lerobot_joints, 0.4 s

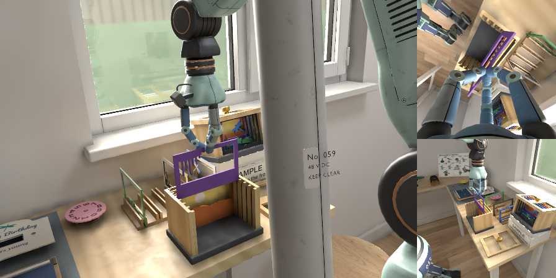R joints -30 5 108 -4 61 12, 340 206 212, -6 0 -100, 94 34 -6, 0, tips 0 -9 146, 5 4 145, -6 4 146. Torso joints 217. Base. Camera -314 333 461, 92 -19 -33, -22 -97 -6
{"j1.pos": -30.4, "j2.pos": 5.4, "j3.pos": 107.8, "j4.pos": -3.6, "j5.pos": 61.2, "j6.pos": 12.3, "grip.pos": 0, "thumb_x.pos": 0.0, "thumb_y.pos": -9.4, "thumb_z.pos": 146.4, "index_x.pos": 5.1, "index_y.pos": 4.4, "index_z.pos": 145.3, "middle_x.pos": -6.0, "middle_y.pos": 4.0, "middle_z.pos": 145.8, "t1.pos": 217.3, "forward.pos": 0.0, "left.pos": 0.0, "turn_left.pos": 0.0}

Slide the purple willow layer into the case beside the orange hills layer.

{"j1.pos": -30.1, "j2.pos": 6.6, "j3.pos": 109.2, "j4.pos": -3.6, "j5.pos": 58.5, "j6.pos": 12.3, "grip.pos": 4, "thumb_x.pos": 0.0, "thumb_y.pos": 5.8, "thumb_z.pos": 138.2, "index_x.pos": -11.7, "index_y.pos": -6.6, "index_z.pos": 133.4, "middle_x.pos": 11.0, "middle_y.pos": -6.9, "middle_z.pos": 132.9, "t1.pos": 217.4, "forward.pos": -0.1, "left.pos": -0.1, "turn_left.pos": 0.0}
